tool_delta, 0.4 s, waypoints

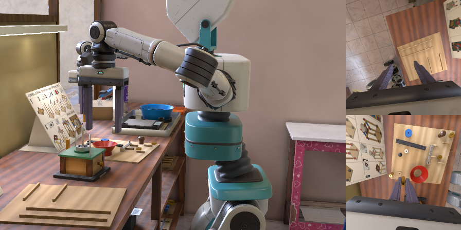R -352 388 2027, -1 100 0, 96 1 -28, 15. L -183 299 1344, 0 100 0, -97 0 25, 75. Base. Camera 573, 1 19 98, 100 -3 0

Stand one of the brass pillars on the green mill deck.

R362542451500500498492 L500500500500500500500 B500500500
